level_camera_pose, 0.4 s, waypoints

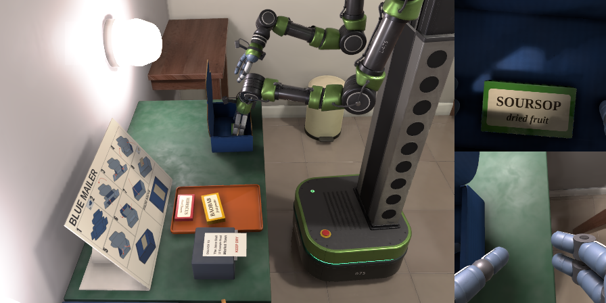R 14 817 1474, -50 87 -1, -1 0 100, 39, tips 0 -29 145, 12 28 146, -12 28 147. L -8 928 1263, -29 96 -3, 0 3 100, 126, tips 0 75 145, 12 -74 146, -12 -74 146. Base. Camera 953, -3 64 77, 100 5 0
R504704619450587499499500600039t500500500i500500500m500500500 L498732566471596497500503600126t500500500i500500500m500500500 B500500500

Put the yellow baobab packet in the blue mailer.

L498719564i500501500m500501500
